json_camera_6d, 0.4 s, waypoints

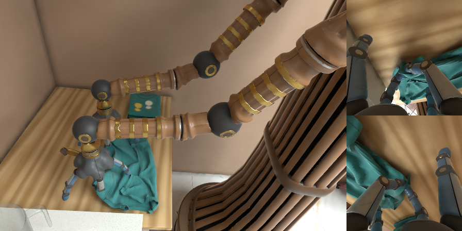R -294 120 1025, -9 76 64, -18 -64 74, 2, tips 0 -11 175, 123 0 175, 0 10 174, -127 0 172. L -282 256 845, -9 76 64, -51 -59 63, 1, tips 0 12 174, 116 0 177, 0 -9 173, -116 0 177. Camera 827, 12 -77 -63
{"right": {"position": [-0.294, 0.120, 1.025], "rotation": [-0.979, 0.046, -0.198, -0.181, -0.644, 0.744], "gripper": 0.002, "thumb": [0.000, -0.011, 0.175], "index": [0.123, 0.000, 0.175], "middle": [0.000, 0.010, 0.174], "ring": [-0.127, 0.000, 0.172]}, "left": {"position": [-0.282, 0.256, 0.845], "rotation": [-0.857, 0.265, -0.443, -0.507, -0.589, 0.629], "gripper": 0.001, "thumb": [0.000, 0.012, 0.174], "index": [0.116, 0.000, 0.177], "middle": [0.000, -0.009, 0.173], "ring": [-0.116, 0.000, 0.177]}}

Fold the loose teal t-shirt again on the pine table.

{"right": {"position": [-0.300, 0.122, 1.024], "rotation": [-0.979, 0.044, -0.198, -0.179, -0.642, 0.745], "gripper": 0.000, "thumb": [0.000, -0.005, 0.172], "index": [0.128, 0.000, 0.171], "middle": [0.000, 0.001, 0.169], "ring": [-0.129, 0.000, 0.171]}, "left": {"position": [-0.290, 0.262, 0.837], "rotation": [-0.830, 0.290, -0.476, -0.549, -0.575, 0.607], "gripper": 0.000, "thumb": [0.000, 0.009, 0.172], "index": [0.116, 0.000, 0.177], "middle": [0.000, -0.004, 0.169], "ring": [-0.116, 0.000, 0.177]}}
